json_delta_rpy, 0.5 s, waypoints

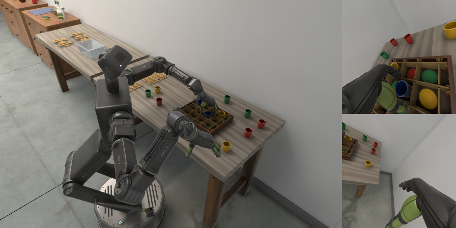R 349 -431 292, 0 0 -100, 100 0 0, 96, tips 15 -12 123, 21 106 124, 4 106 125, -13 107 122, -28 104 102. L 583 86 68, 0 0 -100, -96 28 0, 72, tips 15 -3 124, 24 -90 126, 7 -90 125, -9 -40 62, -21 -39 55. Base. Camera 88 -1054 1012, 17 77 -62, 98 -22 0

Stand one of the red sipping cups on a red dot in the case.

{"right": {"position": {"x": 0.1, "y": 0.0, "z": 0.0}}, "left": {"position": {"x": -33.4, "y": 30.9, "z": 39.1}, "rotation": {"roll": 0.1, "pitch": 0.0, "yaw": -8.1}, "grip": 0.81, "thumb": {"thumb_x": 0.1, "thumb_y": 2.1, "thumb_z": -0.2}, "index": {"index_x": -0.1, "index_y": -3.3, "index_z": -0.2}, "middle": {"middle_x": 0.0, "middle_y": -3.7, "middle_z": -0.2}, "ring": {"ring_x": 0.0, "ring_y": -0.1, "ring_z": 4.3}, "little": {"little_x": 0.3, "little_y": 0.6, "little_z": 3.7}}}
